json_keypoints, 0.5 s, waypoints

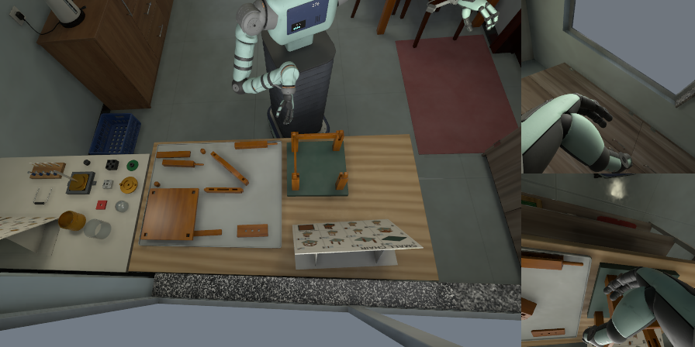R 390 -239 951, 67 -71 -23, 19 46 -87, 54, tips 13 6 105, 18 72 106, 3 73 105. L 521 437 1276, 61 28 -74, -74 -13 -66, 51, tips 12 -7 104, 18 -71 105, 3 -71 105. Base. Camera 1059 -437 2007, -39 1 -92, 32 94 -12
{"right": {"points": [310.2, -154.4, 978.7, 383.5, -256.2, 983.3, 397.3, -222.4, 919.2], "thumb": [12.8, 6.1, 105.0], "index": [18.2, 72.4, 105.7], "middle": [3.1, 72.6, 105.4]}, "left": {"points": [447.5, 402.8, 1364.0, 495.1, 431.9, 1252.0, 547.4, 441.1, 1299.1], "thumb": [12.2, -7.4, 104.3], "index": [17.5, -71.2, 105.4], "middle": [2.9, -70.9, 105.1]}, "base": [0.0, 0.0, 0.000]}

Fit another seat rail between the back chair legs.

{"right": {"points": [330.7, -246.0, 1008.9, 360.0, -363.2, 974.8, 394.2, -317.6, 927.6], "thumb": [12.7, 6.7, 105.0], "index": [18.1, 71.8, 105.7], "middle": [3.2, 72.8, 105.5]}, "left": {"points": [447.7, 402.7, 1363.7, 495.2, 431.9, 1251.7, 547.6, 441.1, 1298.8], "thumb": [12.4, -7.4, 104.7], "index": [17.5, -70.7, 105.3], "middle": [3.0, -71.0, 105.2]}, "base": [-0.1, 0.9, 0.000]}
